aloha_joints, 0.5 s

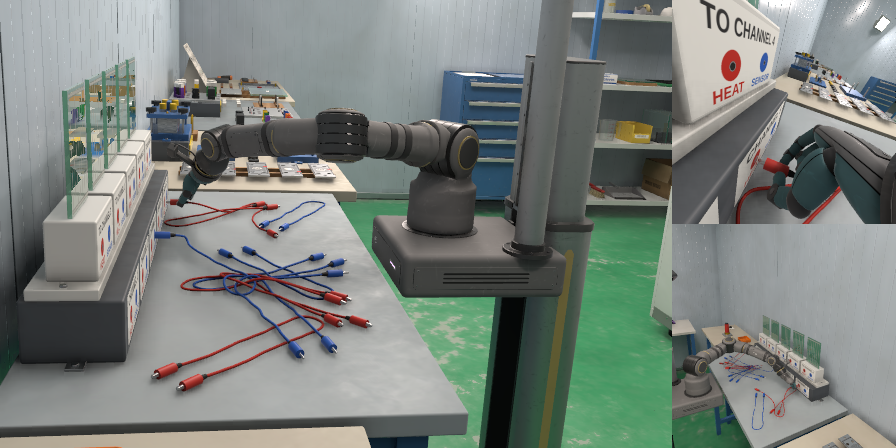R joints -36 80 -79 93 68 34 59, 579 -223 32, 47 -6 -88, -11 -99 0, 3, tips 14 27 90, 16 47 92, 5 38 52. Torso joints 536. Base. Camera 496 1406 439, -15 -95 -26, -99 15 5
[-0.629, 1.399, -1.379, 1.620, 1.191, 0.597, 1.024, 0.03, 0.014, 0.027, 0.090, 0.016, 0.047, 0.092, 0.005, 0.038, 0.052, 0.536, 0.000, 0.000, 0.000]

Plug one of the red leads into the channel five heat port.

[-0.612, 1.418, -1.388, 1.575, 1.173, 0.620, 1.063, 0.00, 0.015, 0.036, 0.087, 0.017, 0.039, 0.088, 0.005, 0.038, 0.052, 0.536, 0.000, 0.000, 0.000]
